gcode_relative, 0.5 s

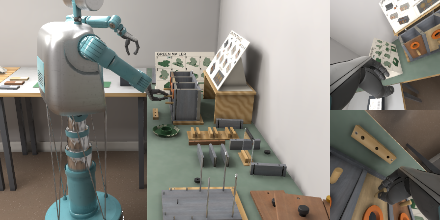R 542 1 94, 91 -39 -12, 3 36 -93, 4, tips 15 36 124, 24 54 126, 6 56 125. L 459 310 302, 0 0 -100, -100 0 0, 29, tips 15 -25 124, 24 -68 125, 6 -69 125. Base. Camera -421 -1787 788, 44 82 -36, 88 -47 2

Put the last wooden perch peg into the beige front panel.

T1 G91 G1 X3.3 Y-1.0 Z0.1 A0.0 B0.0 C0.0 S0.0
T1 M100 (thumb) -1.2 -0.9 0.8
T1 M100 (index) 0.3 -1.2 -0.8
T2 G91 G1 X0.0 Y0.0 Z0.0 A0.0 B0.0 C0.0 S28.4
